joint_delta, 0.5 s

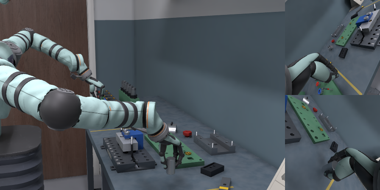R joints 55 66 -62 92 73 -51 45, 559 -289 72, 0 0 -100, 96 26 0, 20, tips 13 23 105, 20 55 106, 6 57 105. L joints 68 99 -81 127 73 -43 58, 424 326 155, 0 0 -100, -97 26 0, 0, tips 12 -34 104, 15 -43 105, 6 -37 57. Torso joints 312. Base. Camera 206 -1239 500, 26 94 -20, 96 -27 -1

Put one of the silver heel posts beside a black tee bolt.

R539460482657426343753485t502521493i499489496m500490497 L499498499499498501501500t500497499i500504498m500500500 T501 B500500500
